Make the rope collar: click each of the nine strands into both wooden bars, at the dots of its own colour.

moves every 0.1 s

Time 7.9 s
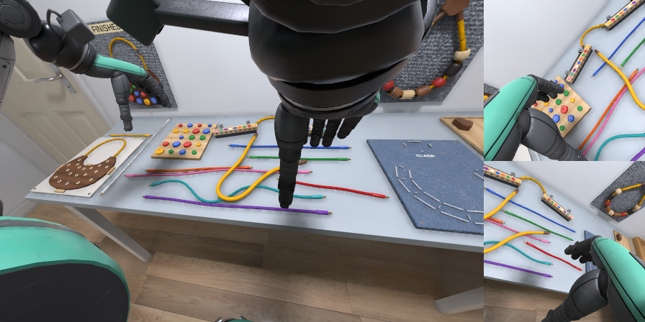C543 R514542291500600499544500590096t515488623i521606624m504606625r487607622l472604602e585496245 L439544345500600499456500410096t515512623i521394624m504394625r487393622l472396602e384551279 E527530

hold
R500504500e501509505 L500504500e503508503
R501512501e503524512 L500512501e508522510
R502523503498500501500e505537517 L501521502499500500500e512536515
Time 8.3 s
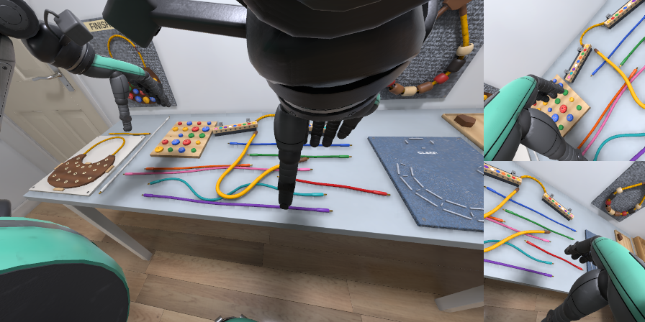C543 R513543290500600499544500590096t515488623i521606624m504606625r487607622l472604602e585496246 L438544344500600499456500410096t515512623i521394624m504394625r487393622l472396602e385552279 E527530

R503530506497500501500e505539517 L501523502e514540517
R503527507497500501500e504531513 L500516500e513534516
R501515503 L499505497501500500500e510522512
Le506509507
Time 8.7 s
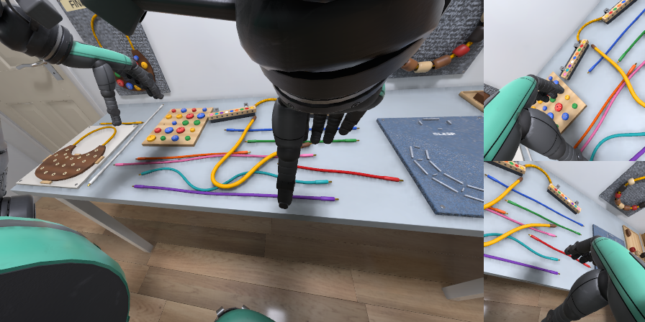C546 R512542288499600496543504590096t515488623i521606624m504606625r487607622l472604602e584500247 L436541339500600499456500410096t515512623i521394624m504394625r487393622l472396602e387557280 E527530

hold
R500500499 L499500499
hold
hold
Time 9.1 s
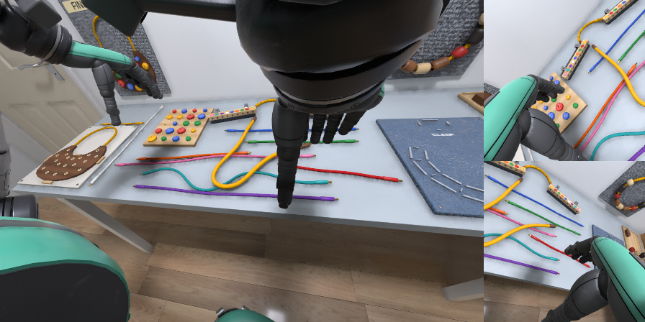C545 R512543288499600496543504590096t515488623i521606624m504606625r487607622l472604602e585500248 L436541339500600500456500410096t515512623i521394624m504394625r487393622l472396602e388558281 E527530

E495499
E476495
E450490
E432487
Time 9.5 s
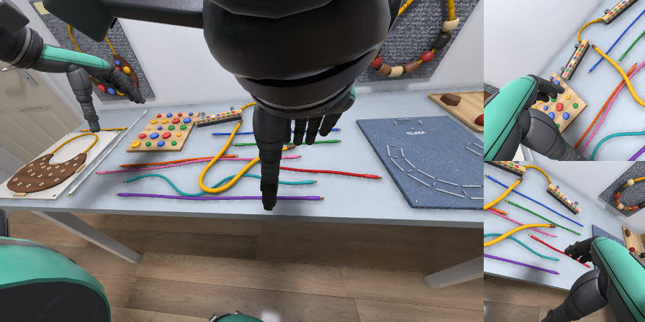C545 R505543289499600496534504594096t515488623i521606624m504606625r487607622l472604602e582500256 L425541332500600500466500406096t515512623i521394624m504394625r487393622l472396602e383558269 E521529

E435488
hold
hold
hold
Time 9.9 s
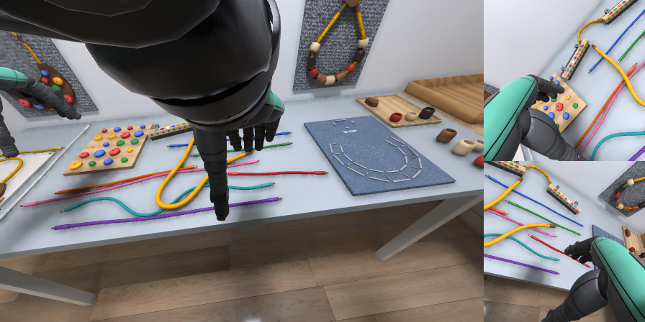C544 R494543288500600496517504599096t515488623i521606624m504606625r487607622l472604602e575501270 L407541316500600500483500401096t515512623i521394624m504394625r487393622l472396602e377558247 E510527

hold
hold
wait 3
B500504501
B500509502
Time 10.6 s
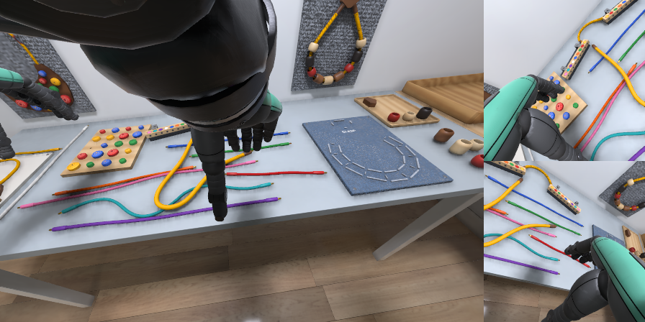C544 R494543288500600496516504599096t515488623i521606624m504606625r487607622l472604602e575501270 L407541316500600500484500401096t515512623i521394624m504394625r487393622l472396602e377558246 E510527

B500516504
R497500500500500500500 B499521506
B499527507
B499532508
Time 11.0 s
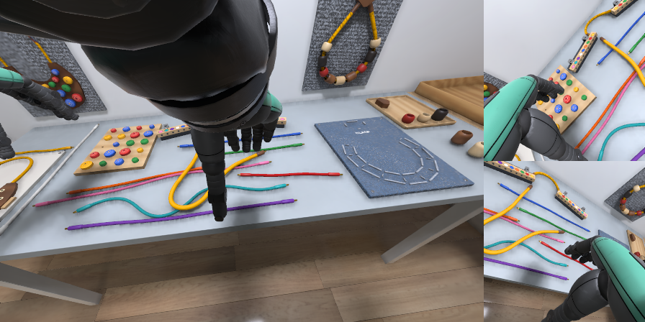C544 R494543288500600496516504599096t515488623i521606624m504606625r487607622l472604602e577501270 L407541316500600500484500401096t515512623i521394624m504394625r487393622l472396602e379558246 E510527

B499537510
B499541511
B499546512
B498550513
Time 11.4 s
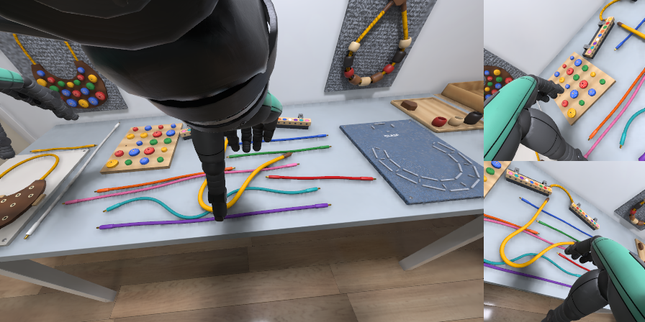C544 R494543288500600496516504599096t515488623i521606624m504606625r487607622l472604602e578501270 L407541316500600500484500401096t515512623i521394624m504394625r487393622l472396602e380558246 E510527

B498554515
B498557515
B498560516
B498563516
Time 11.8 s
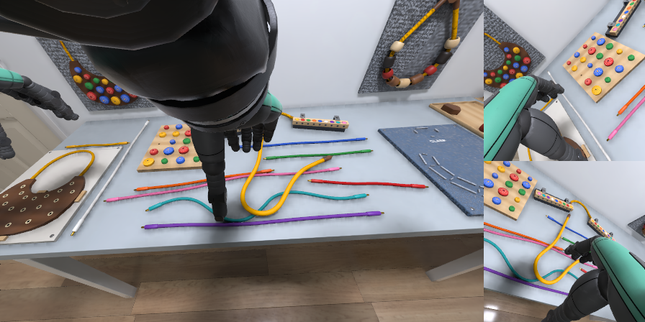C544 R494543288500600496516504599096t515488623i521606624m504606625r487607622l472604602e579501269 L407541316500600500484500401096t515512623i521394624m504394625r487393622l472396602e380558246 E510527

B498565517
B498566517
B497567518
B497567518
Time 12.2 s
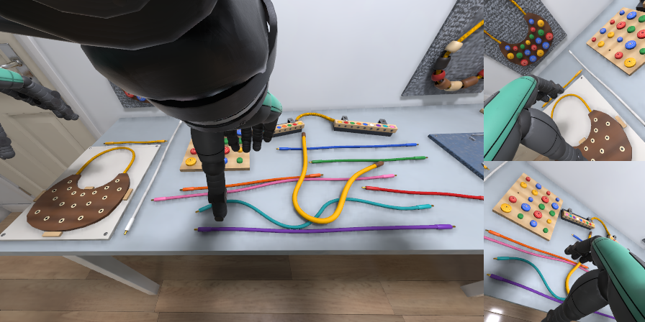C544 R494543288500600496516504599096t515488623i521606624m504606625r487607622l472604602e579501269 L407541316500600500484500401096t515512623i521394624m504394625r487393622l472396602e381558246 E510527

B498567518
B498566517
B498566517
B498564517
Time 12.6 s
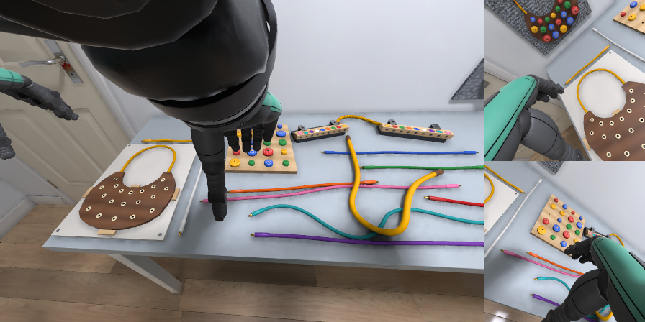C544 R494543288500600496516504599096t515488623i521606624m504606625r487607622l472604602e579501269 L407542316500600499484500401096t515512623i521394624m504394625r487393622l472396602e381558246 E510527

B498562517
B498559516
B498556514
B498553514
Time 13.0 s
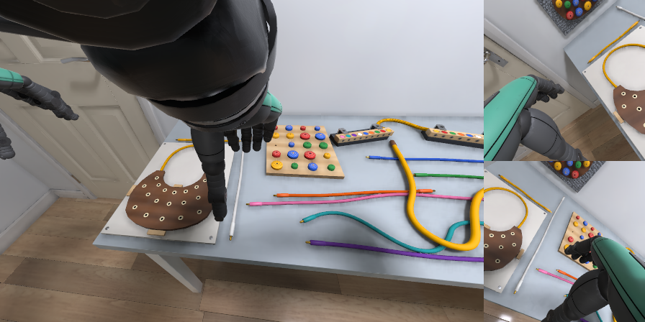C544 R494543288500600496516504599096t515488623i521606624m504606625r487607622l472604602e578501270 L407542316501600500484500401096t515512623i521394624m504394625r487393622l472396602e380558246 E510527

B498549513
B499545512
B499540510
R502500500 B499535509
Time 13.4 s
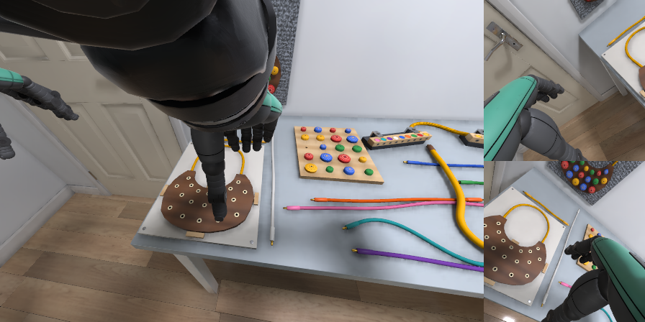C544 R494543288500600496516504599096t515488623i521606624m504606625r487607622l472604602e577501270 L407542316501600500484500401096t515512623i521394624m504394625r487393622l472396602e379558246 E510527

B499530508
B499525507
B499519505
B500513504
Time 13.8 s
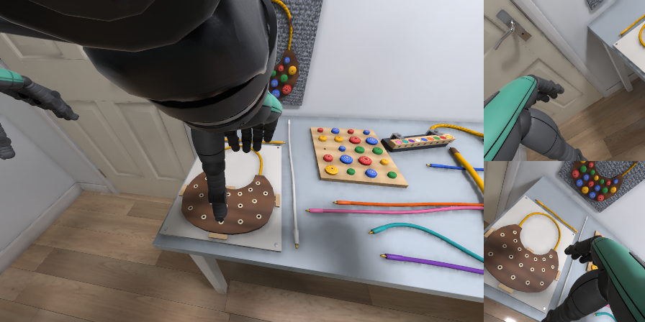C544 R494543288500600496516504599096t515488623i521606624m504606625r487607622l472604602e577501270 L407542316501600500484500401096t515512623i521394624m504394625r487393622l472396602e378558246 E510527

B500508502
hold
hold
hold
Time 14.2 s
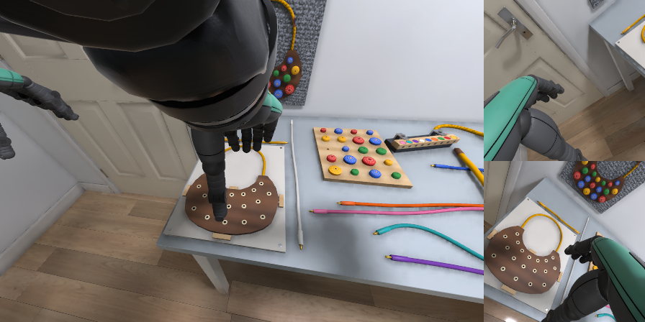C544 R494543288500600496516504599096t515488623i521606624m504606625r487607622l472604602e575501270 L407542316500600500484500401096t515512623i521394624m504394625r487393622l472396602e377558246 E510527

hold
Li498500500m500512501r500507501l500501501
Li496500500m500543488r500533498l502518507
Li495500500m501559464r502561474l505549500
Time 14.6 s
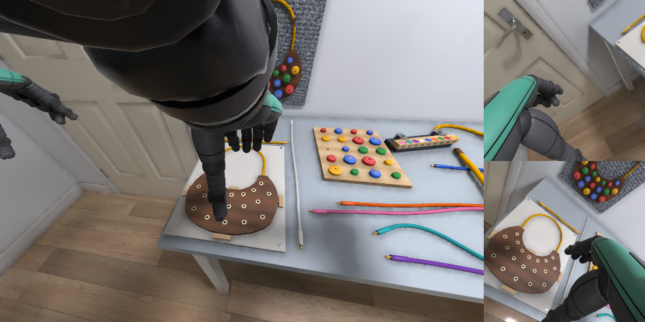C544 R494543288500600496516504599096t515488623i521606624m504606625r487607622l472604602e575501270 L407542316500600500484500401088t515512623i518395624m504424621r487415622l473406607e377558246 E510527

Lm502544454r502555453l507563474
Li498500500m502520465r504531452l505544454
Lr502506471
Lm501502493r500501491l501501482
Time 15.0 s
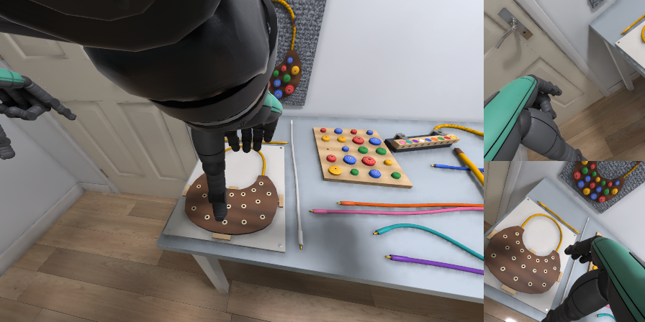C544 R494543288500600496516504599096t515488623i521606624m504606625r487607622l472604602e575501270 L407542316500600500484500401072t515512623i516395624m506456578r490459570l478461565e377558246 E510527

Lm500501495r500500494l501499493
Rm500499500
Ri498500500m500488501r500494501l500499500 Lr500500498
Ri496500500m500457488r500467498l502482507 Lr500500499l500500499
